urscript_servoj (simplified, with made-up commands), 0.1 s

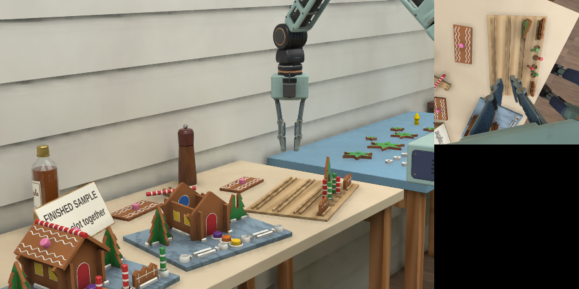R joints 2 38 -11 99 10 44 41, 533 -94 162, 0 1 -100, -86 -51 -1, 21. Torso joints 450. Base. Camera -417 1389 549, 61 -76 -22, -78 -62 -3
servoj([0.0388, 0.6563, -0.1981, 1.7304, 0.1831, 0.7716, 0.7130])
rq_move(216)
set_torso([0.450])
set_base([0.000, 0.000, 0.0000])

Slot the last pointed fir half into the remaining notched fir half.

servoj([0.1167, 0.6714, -0.2307, 1.7021, 0.1977, 0.7921, 0.6991])
